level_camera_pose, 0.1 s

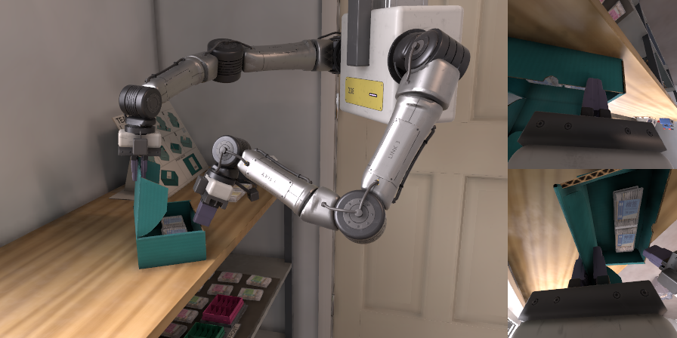R -280 301 1108, -10 99 -3, 96 11 26, 8. L -130 402 1067, -43 90 -12, 27 0 -96, 0. Base. Camera 483, -1 26 97, 100 2 0
R430575527490599497596511526008 L467601517457590488527500404000 B500500500

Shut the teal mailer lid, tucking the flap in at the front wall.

R432574528491600498596510526035 L468601517458590489527500404000
